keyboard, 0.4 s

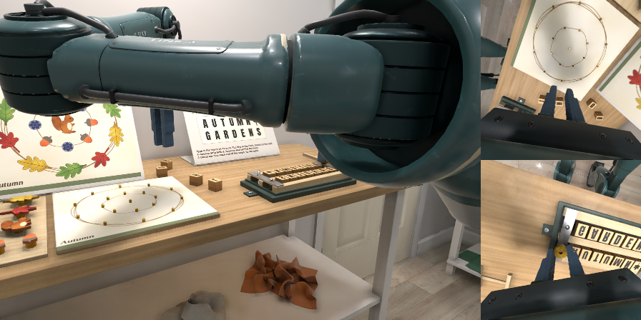R 215 180 767, -1 100 -1, -51 -1 -86, 23. L -149 115 605, 2 100 1, -74 1 67, 18. Base. Camera 234, 0 25 97, 100 -2 0

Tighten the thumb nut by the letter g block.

R> q26 x23
